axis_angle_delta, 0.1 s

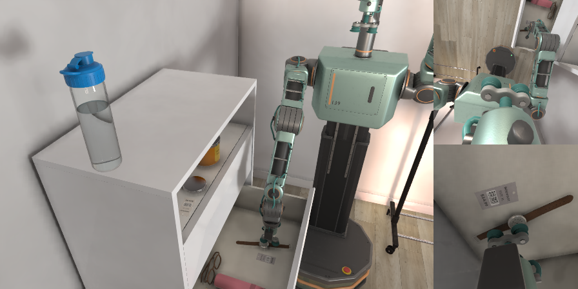R 542 -192 725, 1 0 -100, 7 -100 0, 40. L 318 -10 1527, 0 0 -100, 0 -100 0, 40. Camera 1447 13 1794, -76 -36 -54, -41 91 -3

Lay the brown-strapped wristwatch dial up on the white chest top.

right position: 0.0 0.0 -1.7; rotation: -0.21 -0.98 0.01 0.2; gripper: 0.0
left position: 0.0 0.0 0.0
